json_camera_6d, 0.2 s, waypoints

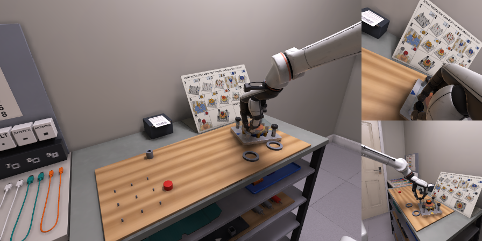R 280 25 773, 6 91 41, -19 -40 90, 12, tips 23 44 176, 22 90 178, 9 63 99, -14 58 88, -31 57 80. Base. Camera 1257, -8 -91 -42
{"arm": {"position": [0.280, 0.025, 0.773], "rotation": [-0.980, 0.136, -0.144, -0.187, -0.397, 0.899], "gripper": 0.012, "thumb": [0.023, 0.044, 0.176], "index": [0.022, 0.090, 0.178], "middle": [0.009, 0.063, 0.099], "ring": [-0.014, 0.058, 0.088], "little": [-0.031, 0.057, 0.080]}, "base": [0.000, 0.000, 0.000]}

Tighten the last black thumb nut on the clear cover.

{"arm": {"position": [0.280, 0.025, 0.772], "rotation": [-0.980, 0.136, -0.144, -0.187, -0.396, 0.899], "gripper": 0.006, "thumb": [0.003, 0.049, 0.176], "index": [0.040, 0.085, 0.178], "middle": [0.009, 0.063, 0.098], "ring": [-0.014, 0.058, 0.088], "little": [-0.030, 0.057, 0.080]}, "base": [0.000, 0.000, 0.000]}
